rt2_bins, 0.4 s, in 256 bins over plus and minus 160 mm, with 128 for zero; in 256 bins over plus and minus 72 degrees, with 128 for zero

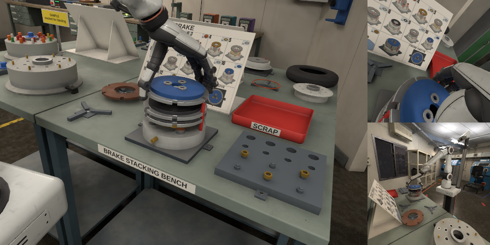R 536 -184 1018, 0 0 -100, 79 -61 0, 136, tips 26 -25 170, 30 163 168, 5 160 172, -18 158 168, -40 154 141. Base. Camera -93 -377 1264, 86 22 -46, 28 -96 7

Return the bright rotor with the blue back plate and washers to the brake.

0 128 128 120 128 128 128 0 128 128 128 128 128 128 128 128 128 128 128 128 128 128 128 128 128 128
